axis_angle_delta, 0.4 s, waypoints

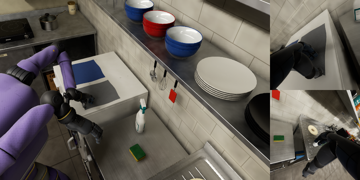R 505 52 493, 0 0 -100, 100 0 0, 83, tips 17 -11 104, 26 92 107, 7 92 107. L 280 478 145, 0 1 -100, -25 -97 -1, 38, tips 17 -13 105, 26 -67 106, 7 -67 106. Camera 755 -340 1167, -14 71 -69, 96 26 7

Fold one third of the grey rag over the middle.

right position: 0.0 0.1 0.1; rotation: 0.90 -0.40 0.15 0.2
left position: -0.2 0.0 -0.4; rotation: 0.09 0.77 -0.64 0.8; gripper: 2.5; thumb: 0.1 -0.8 -0.1; index: 0.0 0.6 -0.1; middle: 0.0 0.4 0.0
